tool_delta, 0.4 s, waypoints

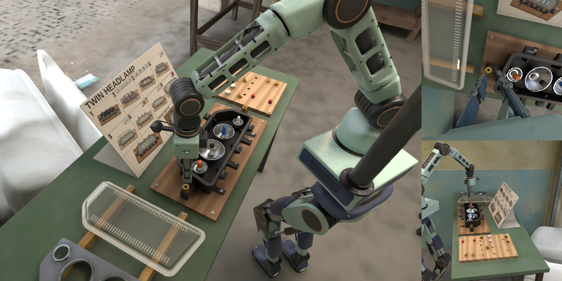R -27 644 455, 1 100 1, -2 -1 100, 28. Base. Camera 765, 5 74 67, 100 -6 0

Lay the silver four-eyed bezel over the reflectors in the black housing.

R500500500500500500500 B455564500
